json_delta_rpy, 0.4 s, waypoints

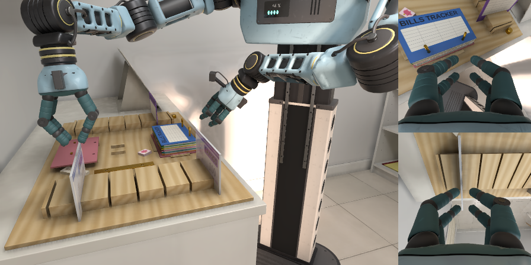R 602 -267 953, 7 13 -99, -76 64 3, 16, tips 19 -16 131, 19 16 131, -19 15 131, -19 -15 131. L 175 -219 886, 6 -70 -71, -91 -34 25, 19, tips 19 18 131, 19 -18 131, -19 -18 131, -19 18 131. Base. Camera 894 213 1140, -79 -51 -34, -54 84 -2

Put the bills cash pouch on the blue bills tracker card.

{"right": {"position": {"x": 8.9, "y": 1.0, "z": -48.0}, "rotation": {"roll": -1.0, "pitch": -1.2, "yaw": 0.2}, "grip": 0.13, "thumb": {"thumb_x": 0.0, "thumb_y": 0.9, "thumb_z": -0.9}, "index": {"index_x": 0.0, "index_y": -0.3, "index_z": 0.0}, "middle": {"middle_x": 0.0, "middle_y": 0.9, "middle_z": 0.1}, "ring": {"ring_x": 0.0, "ring_y": -1.0, "ring_z": -0.4}}, "left": {"position": {"x": -0.4, "y": -0.6, "z": -0.1}, "grip": 0.18, "thumb": {"thumb_x": 0.0, "thumb_y": 0.2, "thumb_z": -0.2}, "index": {"index_x": 0.0, "index_y": -0.3, "index_z": -0.4}, "middle": {"middle_x": 0.0, "middle_y": -0.3, "middle_z": -0.4}, "ring": {"ring_x": 0.0, "ring_y": 0.0, "ring_z": -0.7}}, "base": {"forward": -0.1, "left": 0.2, "turn_left": 0.0}}
